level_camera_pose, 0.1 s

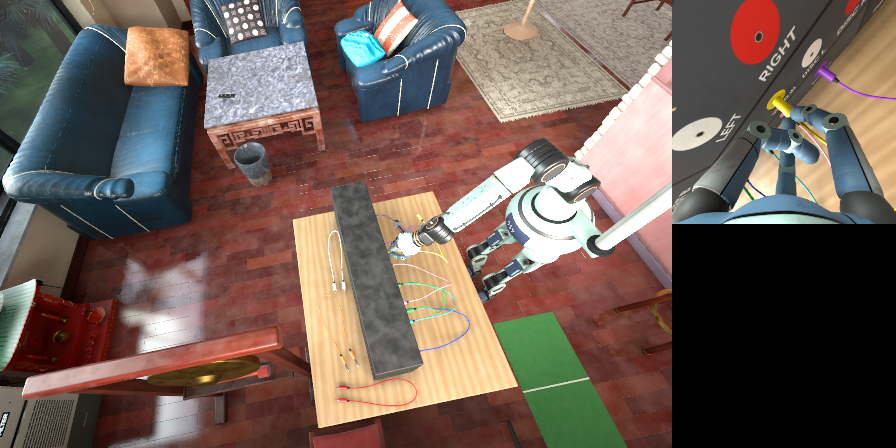R 113 1105 517, -60 79 9, 77 55 31, 23, tips 0 28 102, 8 13 146, -9 12 147. Base. Camera 1254, -8 86 51, 100 9 0
R528776379440579509577555531023t500500500i500500500m500500500 B500500500

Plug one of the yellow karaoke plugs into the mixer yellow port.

R528777379439579509577556531035i509504500m489504500
